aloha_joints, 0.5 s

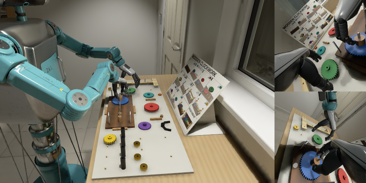R joints 55 10 -71 97 36 -68 26, 438 86 65, 0 1 -100, 64 77 1, 33, tips 15 23 124, 24 71 126, 6 71 125. L joints 37 49 -44 110 42 -64 26, 495 231 59, 0 0 -100, -94 34 0, 86, tips 15 4 124, 24 -97 125, 6 -97 125. Torso joints 360. Base. Camera 480 -863 564, 5 89 -45, 100 -6 -1
[0.653, 0.853, -0.761, 1.913, 0.726, -1.119, 0.456, 0.89, 0.015, 0.004, 0.124, 0.024, -0.097, 0.125, 0.006, -0.097, 0.125, 0.967, 0.177, -1.232, 1.687, 0.624, -1.195, 0.461, 0.34, 0.015, 0.023, 0.124, 0.024, 0.071, 0.126, 0.006, 0.071, 0.125, 0.360, 0.000, 0.000, 0.000]

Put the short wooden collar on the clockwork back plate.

[0.655, 0.853, -0.761, 1.913, 0.726, -1.121, 0.456, 0.89, 0.015, 0.004, 0.124, 0.024, -0.097, 0.125, 0.006, -0.097, 0.125, 1.087, 0.217, -1.123, 1.708, 0.685, -1.349, 0.560, 0.35, 0.016, 0.023, 0.124, 0.024, 0.071, 0.126, 0.006, 0.071, 0.125, 0.360, 0.000, 0.000, 0.000]
